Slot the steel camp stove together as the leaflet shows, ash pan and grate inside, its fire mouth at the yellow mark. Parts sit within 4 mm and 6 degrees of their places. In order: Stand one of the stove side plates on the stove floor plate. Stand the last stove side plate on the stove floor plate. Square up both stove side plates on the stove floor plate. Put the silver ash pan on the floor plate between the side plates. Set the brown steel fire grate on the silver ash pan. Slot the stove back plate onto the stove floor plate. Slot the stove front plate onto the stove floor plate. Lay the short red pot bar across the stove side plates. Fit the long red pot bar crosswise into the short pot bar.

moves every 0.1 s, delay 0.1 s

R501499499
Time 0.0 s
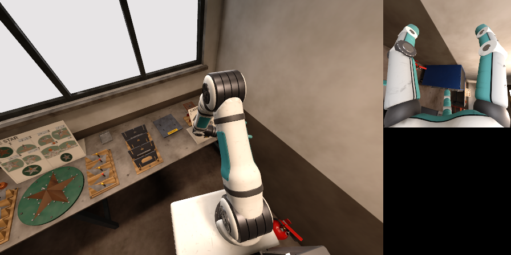C550 R571671372595530495507463407158t500410647i585472647m553573647r447573647l415472647e521560332

Ri502499499l498499499
Ri510497495l490497495
Ri519494489l481494489
Ri518494489l482494489
Ri516495489l484495489
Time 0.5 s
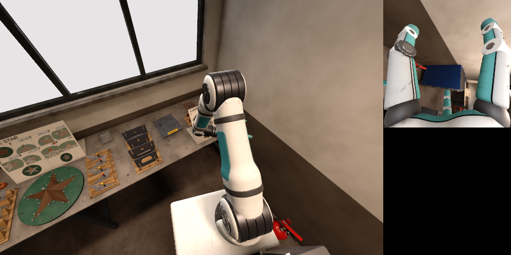C550 R571671372595530495507463407158t500410647i601467638m553573647r447573647l399467638e521560332

Ri512496491l488496491
Ri507498494l493498494
Ri504499496l496499496
hold
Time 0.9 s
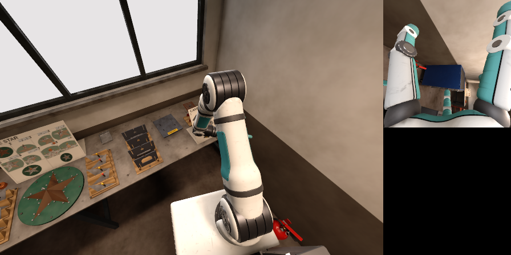C550 R571671372595530495507463407158t500410647i611464630m553573647r447573647l389464630e521560332

R500499497502502501500t500504500m498497500r502497500
R499498495506504502500t500507500m496494500r504494500
R497496492510507504500t500510500m494492500r506492500
R495495490512510505500t500510500m494492500r506492500
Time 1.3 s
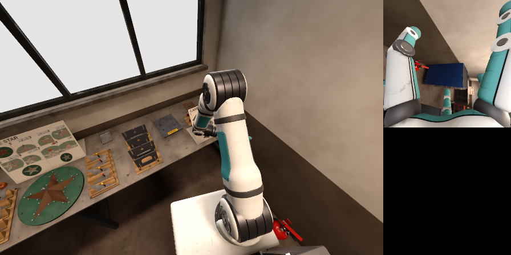C550 R570670371594533492502472404149t500417647i613464629m549567647r451567647l387464629e522559330

R494495489513511505500t500509500m494492500r506492500
R493495489513511505500t500507500m494491500r506491500
R492495489513511504500t500505500m494491500r506491500
R492495489513512504500t500505500m494491500r506491500
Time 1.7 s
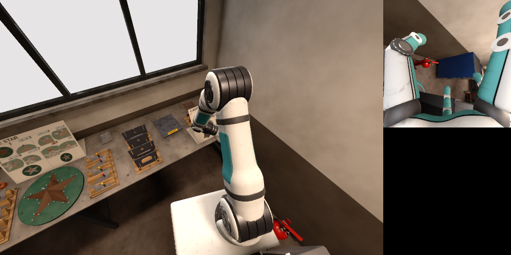C550 R566668366590542484487492401125t500427647i613464629m541556647r459556647l387464629e522554326

R492495489513512505500t500506500m493491500r507491500
R492496489513512505500t500507500m493491500r507491500
R491496490513513504500t500508500m493491500r507491500
R490495490513513504500t500508500m493491500r507491500
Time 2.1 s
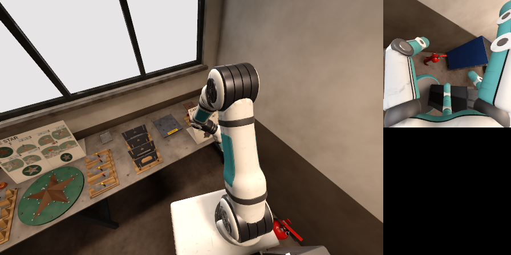C550 R561667361583551478468510406103t500435647i613464629m533546647r467546647l387464629e523550321

R489496490512513504500t500508500m493491500r507491500
R489496490512513504500t500508500m493491500r507491500
R489496491512513504500t500509500m493490500r507490500
R489496491511513504500t500510500m493490500r507490500
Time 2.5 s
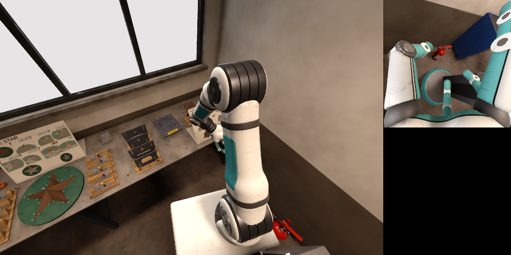C550 R555666357575560473450525417078t500446647i613464629m525535647r475535647l387464629e524546315

R488496491511513504500t500510500m493490500r507490500
R487496491511514504500t500511500m493490500r507490500
R487495492511514504500t500511499m493490499r507490499
R487496492511514504500t500511499m493490499r507490499
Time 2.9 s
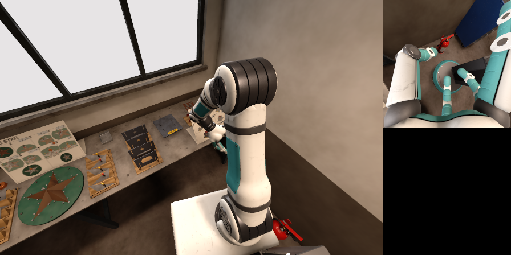C550 R549664354566569469433535435051t500459647i613464629m517524647r483524647l387464629e525543310

R486496492510515504500t500511500m496495500r504495500
R485495493510515504500t500511500m497496500r503496500
R485495494510515504500t500511500
R485495493509515504500t500504499
